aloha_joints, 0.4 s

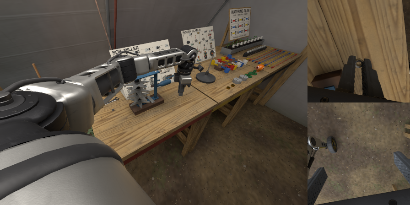R joints 105 15 72 109 71 98 52, 160 -553 1091, 0 0 -100, 0 -100 0, 110. L joints 75 35 -73 58 -105 91 -24, 574 291 903, 0 0 -100, -70 -71 0, 12. Torso joints 420. Base. Head 43 43. Camera 101 56 1298, 54 50 -68, 68 -74 0
[1.310, 0.609, -1.271, 1.010, -1.830, 1.580, -0.414, 0.11, 1.840, 0.261, 1.257, 1.910, 1.242, 1.704, 0.906, 1.00, 0.420, 0.000, 0.000, 0.000, 0.742, 0.748]

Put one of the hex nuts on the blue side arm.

[1.380, 0.733, -1.188, 1.119, -1.813, 1.730, 0.401, 0.00, 1.840, 0.261, 1.257, 1.911, 1.242, 1.704, 0.906, 1.00, 0.420, 0.000, 0.000, 0.000, 0.740, 0.748]
